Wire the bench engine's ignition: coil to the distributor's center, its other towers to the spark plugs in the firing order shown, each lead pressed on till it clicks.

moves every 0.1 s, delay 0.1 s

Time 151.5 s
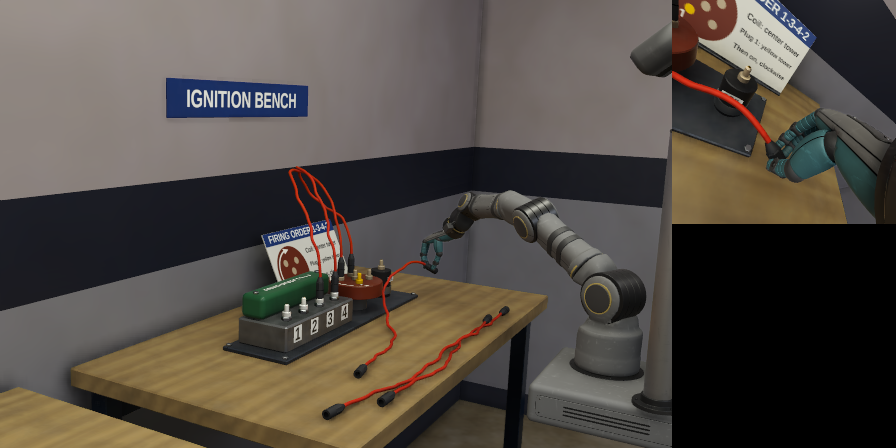C509 R568612774486599493436497577012t513526604i517551605m503551605e617564684

R482485497489513517500
R482485498490513518500
R481486498491512518500
R481487499491512519500
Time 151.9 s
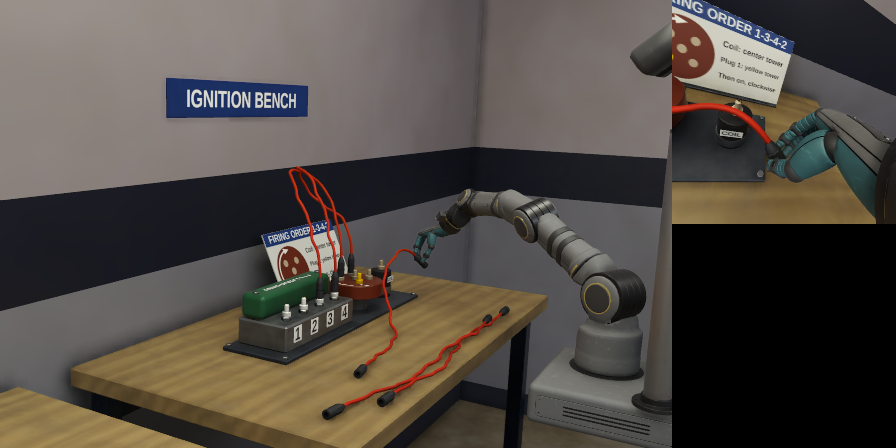C509 R560607772465592482450498587012t513526604i517551605m503551605e617564685

R481488499491511519500e497497496
R481488500492511520500e497496496
R480489500493511520500e498495496
R481490501493511520500
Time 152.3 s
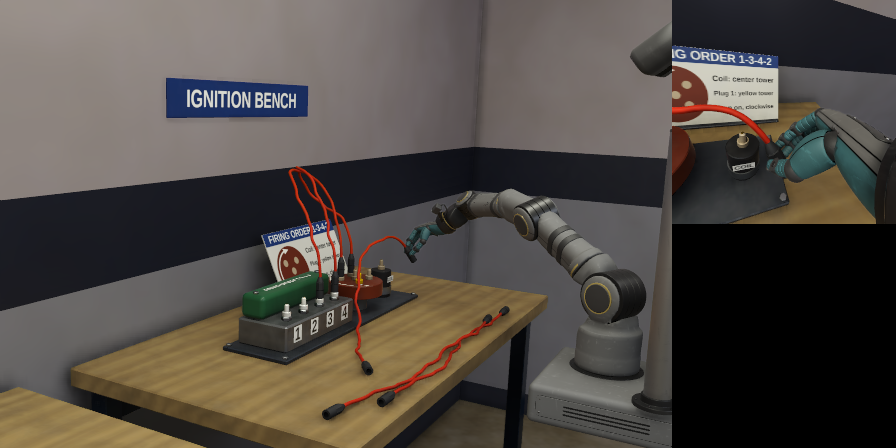C509 R553602771443579479463498593012t513526604i517551605m503551605e617563684

R480492501494510521500
R480493501494510521500
R479495500495509521500
R479497500495509521500
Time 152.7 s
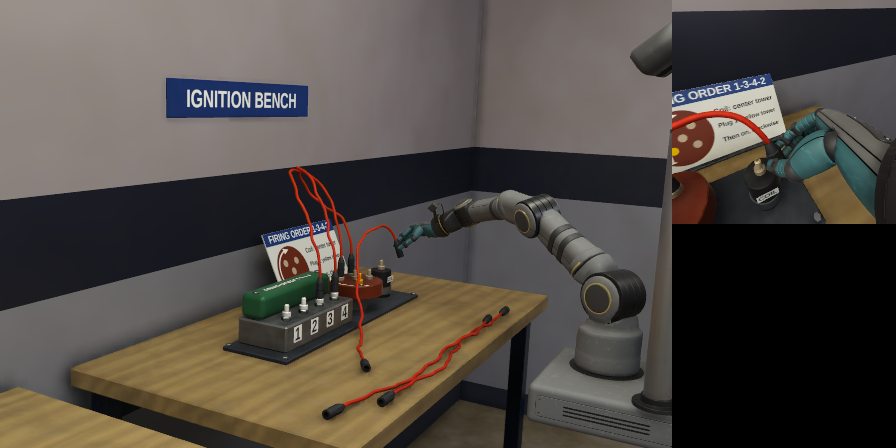C509 R545598771423561481475499597012t512526604i517551605m503551605e617562683

R478502500496508519500
R479506501497507517500
R485506500
hold
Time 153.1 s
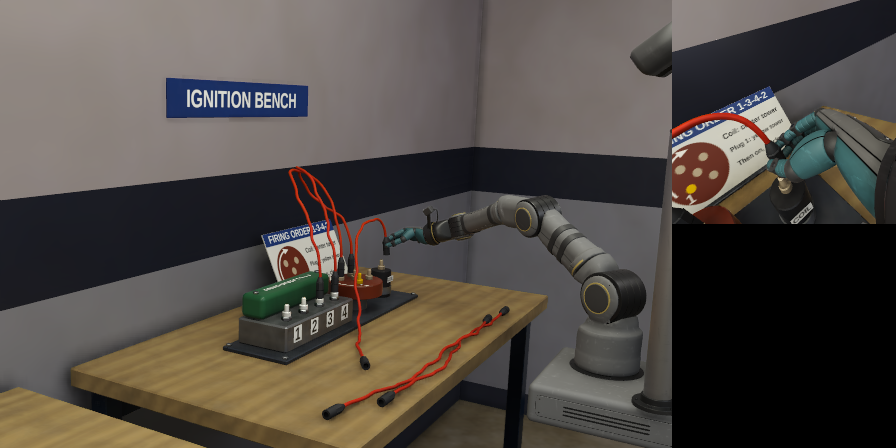C509 R537598771409540486485500599012t512526604i517551605m503551605e618562683

R499500500500501502500
R500500500
hold
hold
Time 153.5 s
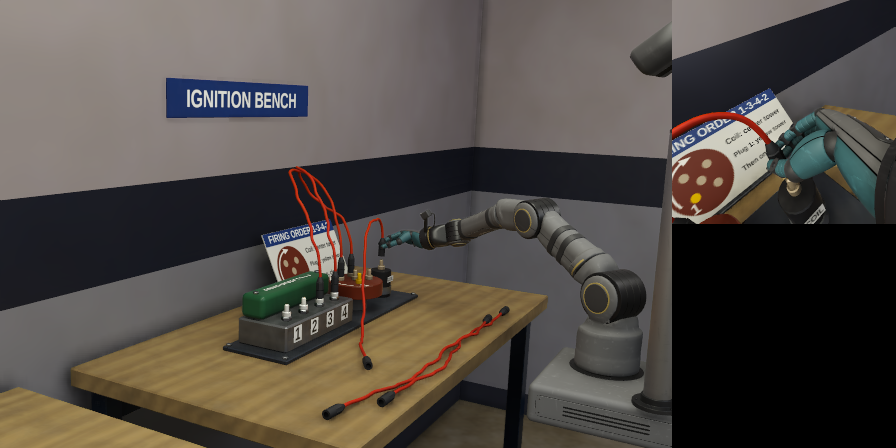C509 R535598771407535488487500599012t512526604i517551605m503551605e618563684

hold
hold
R500503499
R500506499
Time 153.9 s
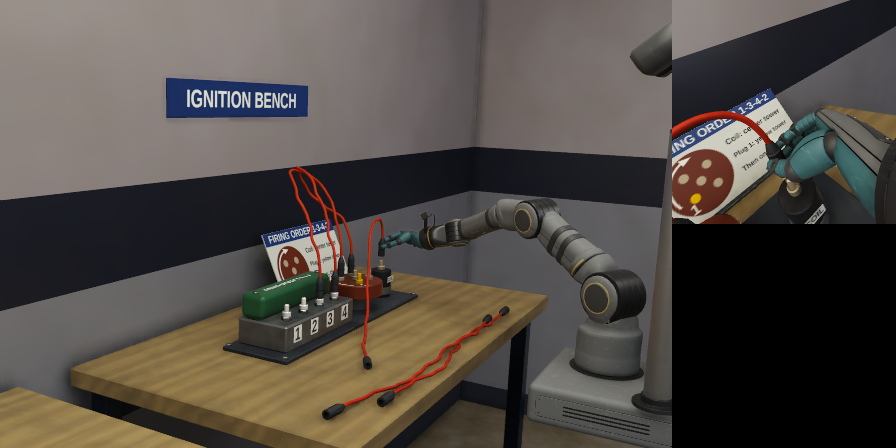C509 R535599771407535488487500599012t512526604i517551605m503551605e618563684

R501508499
R501507500
R500507500
R499508500
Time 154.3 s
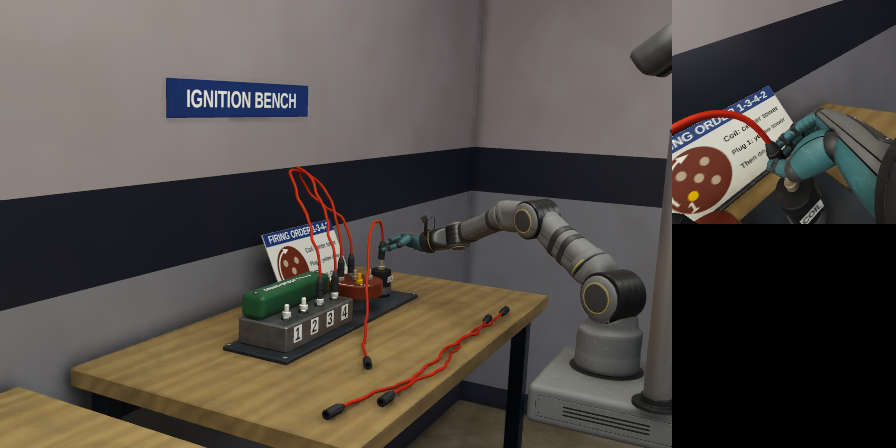C509 R535601771407536488487500599012t512526604i517551605m503551605e618564684

R500506500
hold
hold
hold
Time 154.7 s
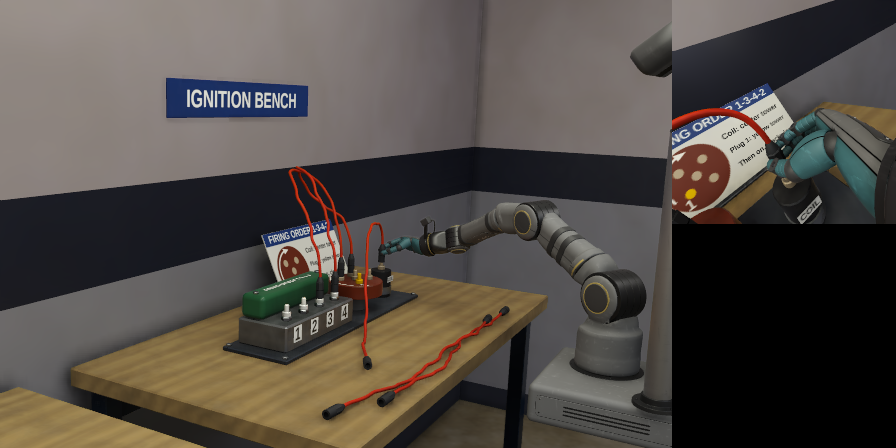C509 R535603771407535488487500599012t512526604i517551605m503551605e618565685

hold
R499504499t502524491i499484494m501491496
R498508499t504531485i499479490m501488494
R497512498t504532484
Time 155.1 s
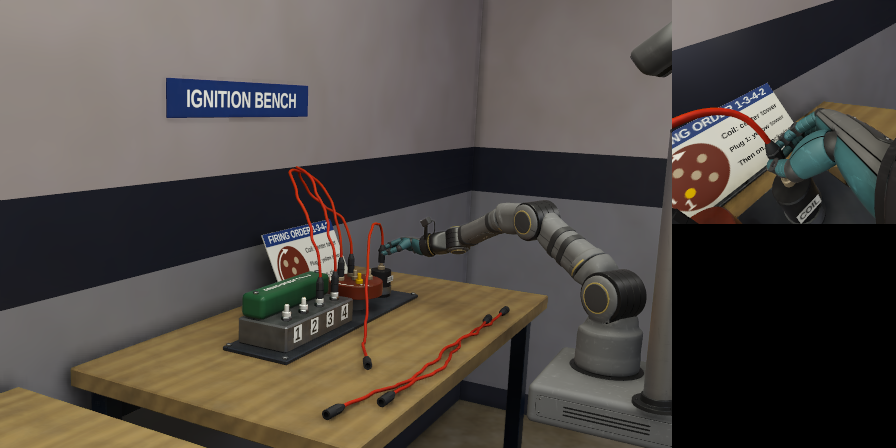C509 R535604771407535488487500599012t512526604i517550605m504551605e618565685

R497514498t504533484
R497517498i499479490
R496519498
R496517497
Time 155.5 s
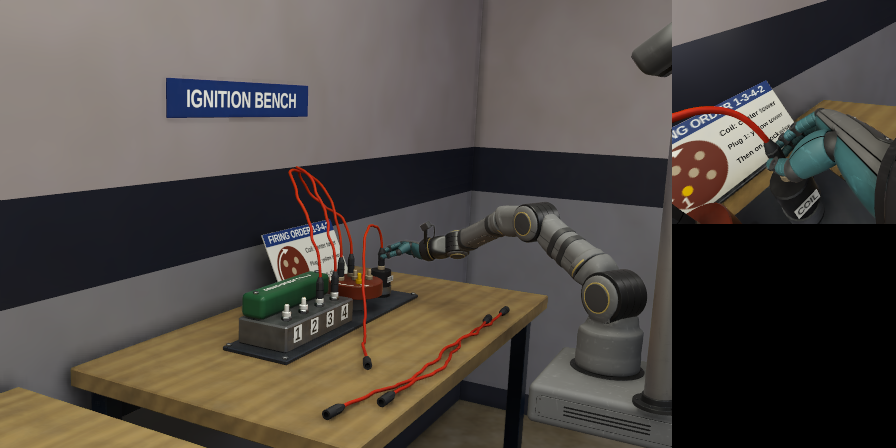C509 R535606771407535489487499599011t514527604i517550605m504551605e617566685

hold
hold
hold
hold
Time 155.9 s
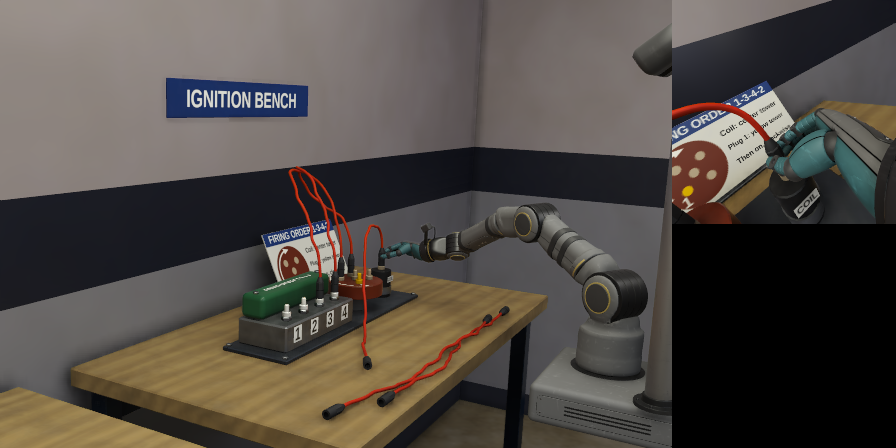C509 R535606771407534489487498599011t515528604i516551605m504552605e617566686

R497505499
R499496500
R499495500
R500496499
Rt505532483
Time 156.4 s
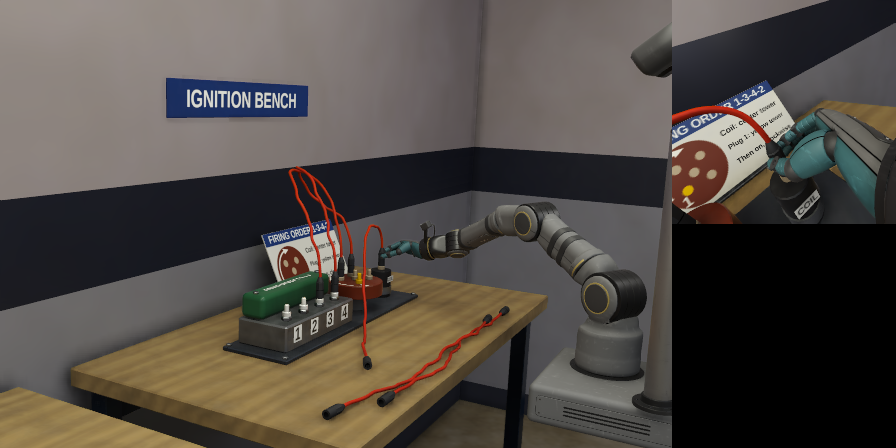C509 R535605771407535488487499599011t512528604i516551605m504551605e618565685

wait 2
R500499499t503517494i501488496m500494498
R500500499t500500501i500499500m500499500
R500500499500499500500t500499500i500501500m500501500
Rt500499500i499501500m500501500
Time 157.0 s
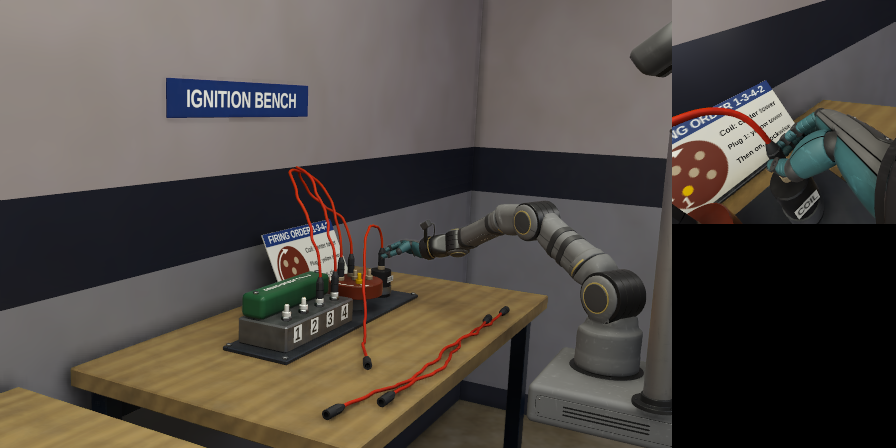C509 R535605771407536488487500599014t512526605i516552606m504552605e618565685

Rt500499499i499502499m500502499
R502499500t500498499i499502499m500502499
R514492499t500492500i501508500m500509500
R527484498501498499500t501487500i501515499m500515500
